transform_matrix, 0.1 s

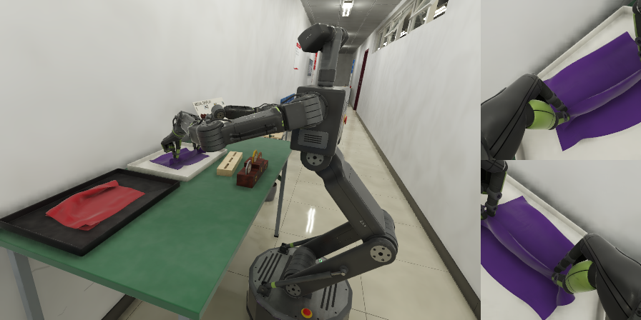R 637 -7 834, -3 15 -99, 98 22 1, 0, tips 16 38 124, 16 52 126, 6 45 63, -10 43 56, -22 42 51. L 637 165 834, -2 -15 -99, -100 6 1, 0, tips 15 -39 126, 16 -53 126, 6 -45 63, -10 -43 56, -22 -42 51. Base. Camera -123 1083 1235, 39 -86 -33, -90 -43 6
right matrix: -0.218 0.976 -0.027 0.637 0.965 0.219 0.145 -0.007 0.148 0.005 -0.989 0.834; gripper: 0.000; thumb: 0.016 0.038 0.124; index: 0.016 0.052 0.126; middle: 0.006 0.045 0.063; ring: -0.010 0.043 0.056; little: -0.022 0.042 0.051
left matrix: -0.058 -0.998 -0.021 0.637 -0.987 0.060 -0.149 0.165 0.150 0.012 -0.989 0.834; gripper: 0.000; thumb: 0.015 -0.039 0.126; index: 0.016 -0.053 0.126; middle: 0.006 -0.045 0.063; ring: -0.010 -0.043 0.056; little: -0.022 -0.042 0.051
base: 0.000 0.000 0.000

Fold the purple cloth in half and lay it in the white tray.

right matrix: -0.219 0.976 -0.017 0.639 0.964 0.219 0.150 -0.008 0.150 0.017 -0.989 0.837; gripper: 0.001; thumb: 0.016 0.051 0.120; index: 0.019 0.039 0.121; little: -0.021 0.041 0.051
left matrix: -0.060 -0.998 -0.008 0.639 -0.987 0.060 -0.150 0.164 0.150 -0.001 -0.989 0.837; thumb: 0.016 -0.055 0.120; index: 0.019 -0.038 0.121; ring: -0.010 -0.042 0.056; little: -0.021 -0.042 0.051
